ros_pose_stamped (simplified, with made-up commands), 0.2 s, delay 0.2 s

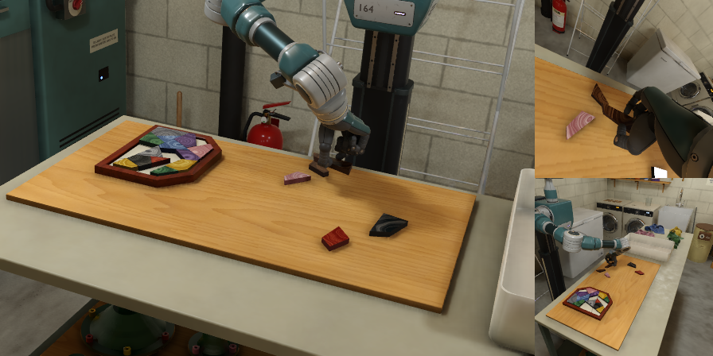R 474 45 59, 0 0 -100, -96 29 0, 11, tips 17 28 107, 18 64 108, 6 44 63, -10 41 57, -22 42 51. Base. Camera 1771 382 656, -85 -31 -43, -37 93 7
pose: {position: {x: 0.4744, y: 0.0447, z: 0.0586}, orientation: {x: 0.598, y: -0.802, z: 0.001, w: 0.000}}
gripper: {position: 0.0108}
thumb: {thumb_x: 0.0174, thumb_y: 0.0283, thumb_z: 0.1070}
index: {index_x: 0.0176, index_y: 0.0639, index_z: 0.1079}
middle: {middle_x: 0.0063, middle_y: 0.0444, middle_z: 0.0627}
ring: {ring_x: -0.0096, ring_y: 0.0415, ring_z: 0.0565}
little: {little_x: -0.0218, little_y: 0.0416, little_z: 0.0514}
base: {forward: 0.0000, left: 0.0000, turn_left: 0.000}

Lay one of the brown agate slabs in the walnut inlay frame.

pose: {position: {x: 0.5209, y: -0.0753, z: 0.0594}, orientation: {x: 0.319, y: -0.948, z: -0.001, w: 0.000}}
gripper: {position: 0.0000}
thumb: {thumb_x: 0.0175, thumb_y: 0.0353, thumb_z: 0.1039}
index: {index_x: 0.0188, index_y: 0.0563, index_z: 0.1045}
middle: {middle_x: 0.0063, middle_y: 0.0448, middle_z: 0.0628}
ring: {ring_x: -0.0106, ring_y: 0.0423, ring_z: 0.0557}
little: {little_x: -0.0213, little_y: 0.0408, little_z: 0.0514}
